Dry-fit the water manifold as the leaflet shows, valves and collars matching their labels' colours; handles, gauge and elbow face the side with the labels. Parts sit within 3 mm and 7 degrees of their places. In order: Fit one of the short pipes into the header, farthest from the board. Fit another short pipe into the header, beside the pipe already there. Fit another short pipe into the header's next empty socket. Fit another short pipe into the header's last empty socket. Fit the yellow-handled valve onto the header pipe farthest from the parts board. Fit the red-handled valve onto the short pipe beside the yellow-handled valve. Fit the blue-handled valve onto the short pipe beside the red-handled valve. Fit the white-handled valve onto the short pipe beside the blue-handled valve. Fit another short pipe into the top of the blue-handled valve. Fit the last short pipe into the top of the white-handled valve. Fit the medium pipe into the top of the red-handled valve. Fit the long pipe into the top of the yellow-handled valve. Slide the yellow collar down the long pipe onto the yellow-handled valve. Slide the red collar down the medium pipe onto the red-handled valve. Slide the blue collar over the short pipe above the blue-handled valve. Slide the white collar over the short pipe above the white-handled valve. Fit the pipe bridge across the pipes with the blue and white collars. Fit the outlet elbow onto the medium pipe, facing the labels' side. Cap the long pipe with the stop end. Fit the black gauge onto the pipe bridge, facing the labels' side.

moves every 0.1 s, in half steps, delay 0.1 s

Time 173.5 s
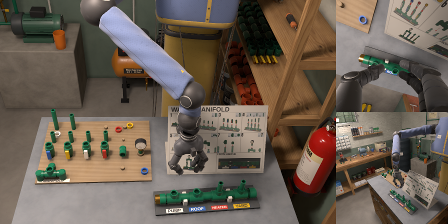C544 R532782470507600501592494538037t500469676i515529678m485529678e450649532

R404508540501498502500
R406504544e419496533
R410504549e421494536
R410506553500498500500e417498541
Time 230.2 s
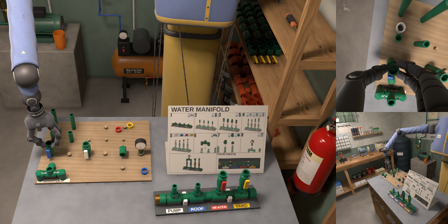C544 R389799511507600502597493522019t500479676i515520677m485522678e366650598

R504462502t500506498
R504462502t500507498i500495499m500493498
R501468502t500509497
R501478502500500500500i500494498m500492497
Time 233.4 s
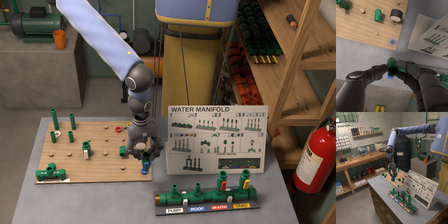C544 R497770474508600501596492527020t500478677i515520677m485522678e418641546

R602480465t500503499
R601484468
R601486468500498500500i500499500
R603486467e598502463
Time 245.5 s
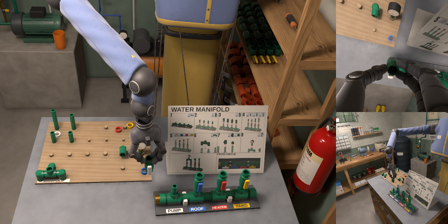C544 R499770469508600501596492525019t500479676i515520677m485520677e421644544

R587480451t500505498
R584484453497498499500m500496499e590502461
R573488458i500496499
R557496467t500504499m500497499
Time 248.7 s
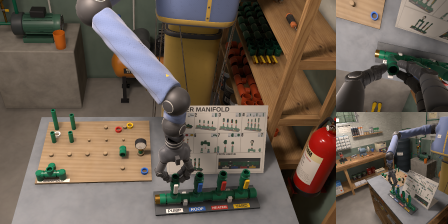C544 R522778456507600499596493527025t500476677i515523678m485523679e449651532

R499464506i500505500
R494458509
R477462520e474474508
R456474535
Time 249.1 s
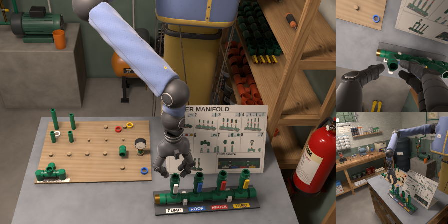C544 R521771457507600499596493527037t500470677i515529678m485530679e446647533

R435486546
R420498556
R418506560503500501500
R418512560
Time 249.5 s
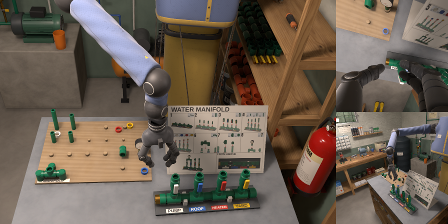C544 R505769467507600499596494527037t500469677i515529678m485530679e430644539

R418518560
R416520561
R418520560
R415520560
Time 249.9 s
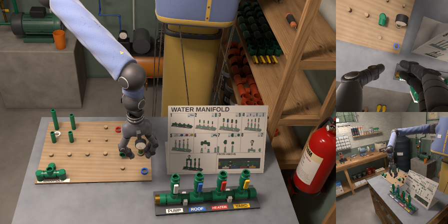C544 R486774480507600499596494527037t500469677i515529678m485530679e411645550

R415520560501500502500e437494550
R418520560
R419518559
R416522561503500501500
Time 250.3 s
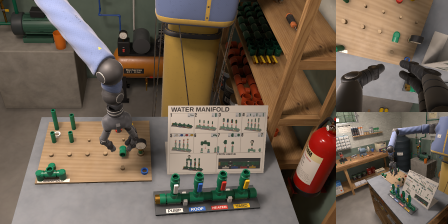C544 R466779493506600500596494527037t500469677i515529678m485530679e395645562

R415520560e442508561
R415520560e445504561
R416520561501500502500
R416520561
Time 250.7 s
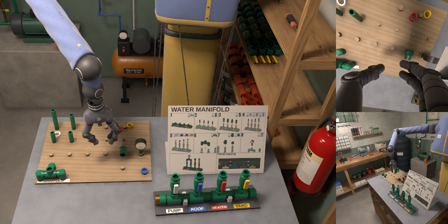C544 R447784506506600500596494527037t500469677i515529678m485530679e381647577

R418522560
R418520560e455506569
R416520558e460502566
R416520558501500502500
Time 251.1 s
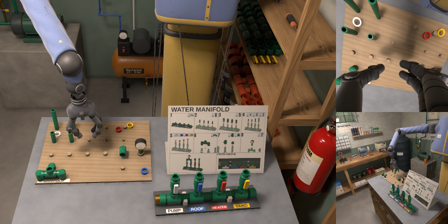C544 R428789519506600501596494527037t500469677i515529678m485530679e370648592

R424518556
R432516550
R449512539
R467506527
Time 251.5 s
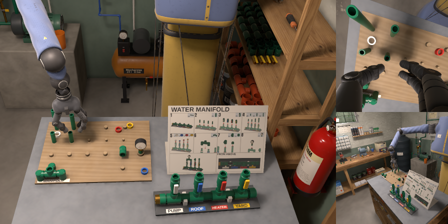C544 R411794530505600501596495527037t500469677i515529678m485530679e361649607

R483502514
hold
hold
hold
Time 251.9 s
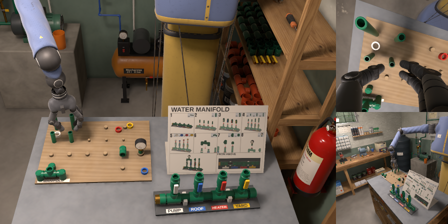C544 R407795532505600501596495527037t500469677i515529678m485530679e360650612

R501506502t500505500i500496501m500494500e500516500
R501518502i500496501e502522496
R499526503t500505500i500495500m500494500e505520489
R500526500t500504499i500497499m500497499e505512489
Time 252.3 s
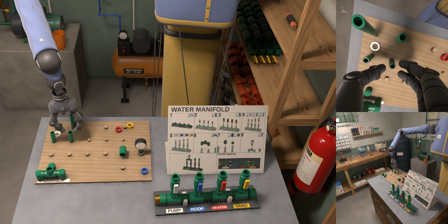C544 R407798532505600502596495527030t500473677i515526679m485525679e360652612

R501528502t500509498i500493498m500493498e505512489
R504522502t500501500i500499500m500499500
R504516502
R503510501
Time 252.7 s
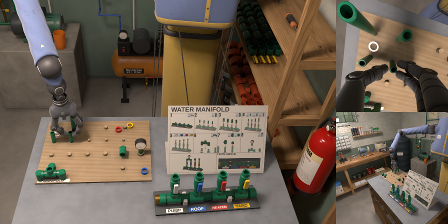C544 R407804532505600502596495527020t500479676i515522678m485521678e361654609

Ri500501500m500501500
hold
hold
Rt500505500i500495500m500495500
hold
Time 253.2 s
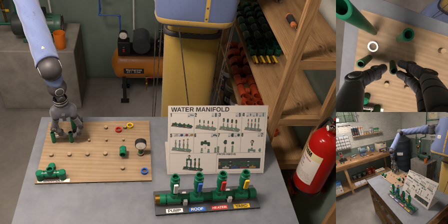C544 R407806532505600501596495527024t500476677i515523678m485522678e361655609

Rt500505500m500495500
Rt500504500i500495500m500495500
Rt500503499i500498499m500497499
Rt500510496i500492497m500492497
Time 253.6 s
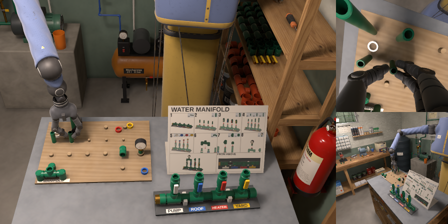C544 R407806532505600501596495527012t500482677i515517678m485517678e361655609

Rt500502500i500499500m500498500
Rt500504499i500497500m500496499
Rt500507498i500494499m500493498
Rt500509496
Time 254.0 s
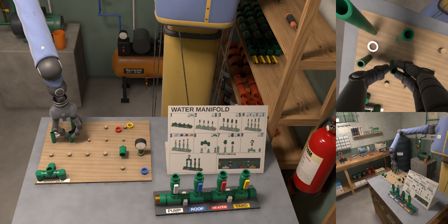C544 R407806532505600501596495527009t500484676i515516678m485515678e361655609

R502494503t500508497
R502486503t500506498i500496499m500495499
R501476502t500504499i500497499
R503468501m500496499
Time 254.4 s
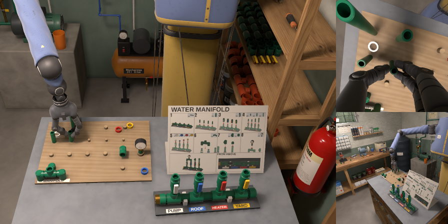C544 R407804532505600501596495527008t500485676i515515678m485515678e361655609

R504466502t500503499i500498499m500497499
R502464503t500502499i500499499m500498499
R501468502
R501474502
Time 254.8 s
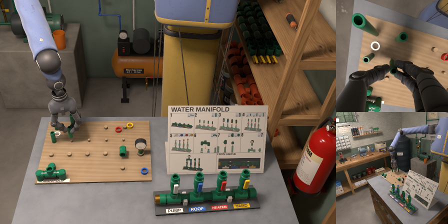C544 R407797532505600501596495527009t500484676i515515678m485515678e359652612

R504482502i500499500
hold
Rt500503499i500498500m500497499
hold
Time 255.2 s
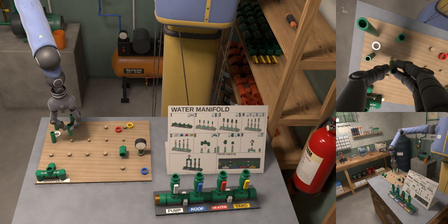C544 R407794532505600501596495527009t500484676i515515678m485515678e359651613

Ri500498499
R511494498
R524490489t500502499
R545484477e516496463
R566478465e525492444
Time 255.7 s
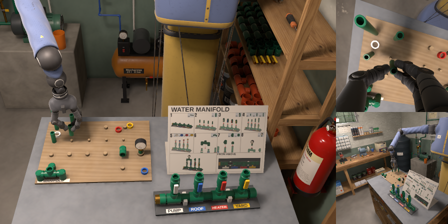C544 R409794531505600501596495527009t500484676i515515678m485515678e360651611

R582472457500498500500t500503499
R589470453t500504499
R593470452500498500500
R595468451e545494424
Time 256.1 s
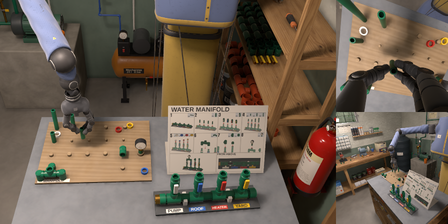C544 R426789522505600501596495528009t500484676i515515677m485515678e366650598

R595470451499498498500t500503499e547490423
R595468448499496498500
R595468451t500502499
R595468451500498500500
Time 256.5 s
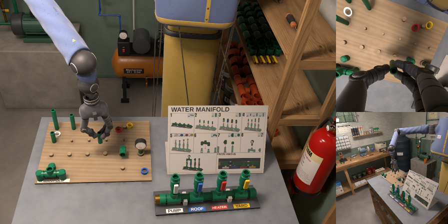C544 R446783510506600501595494529008t500484676i515515678m485515678e377647582

R593470452500498500500e559490429
R594470449499498498500
R594468449499498498500t500503499
R595468451
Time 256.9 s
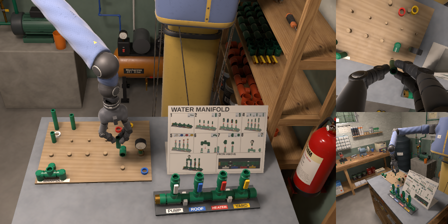C544 R467776499506600501595494531009t500484676i515515677m485515678e391645566

R595468451498496501500e571490438
R595470451e577486439
R595468451499498498500
R595470451499498498500
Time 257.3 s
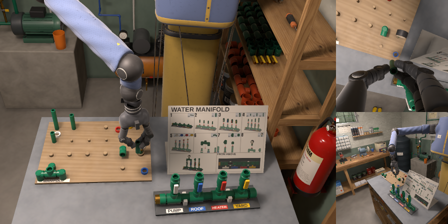C544 R488770488506600501594494533009t500484676i515515677m485515678e407643553

R594468449
R596470450498498501500e589494450
R595470451498498501500e591490453
R595470451497498499500e590494459
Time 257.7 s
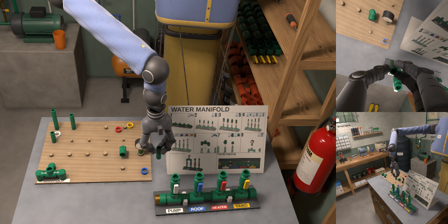C544 R508764476506600501594494534009t500484676i515515678m485515678e425641542

R595470451499498498500e593492462
R596474450499496498500
R592476450
R582482457
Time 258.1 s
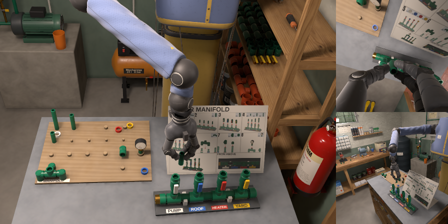C544 R529758465507600501593493536009t500484676i515515677m485515678e446639533

R565494468
R546504479t500504499m500496499
R524508489
R509504499i500497499m500496498
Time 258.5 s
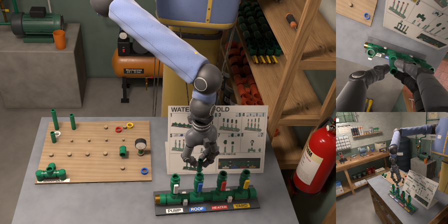C544 R544757457507600501593493537009t500484676i515515678m485515678e462640529

R502498503
Rt500503499i500498500m500497499
Rt500502499i500499500
R503502505498500501500m500498499
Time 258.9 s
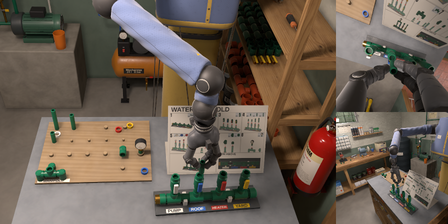C544 R545758456507600501593493537008t500484677i515515678m485515678e463641529

R502506511
R501512512497500502500m500498499
R501516512
R501518509t500503499i500498499m500497499
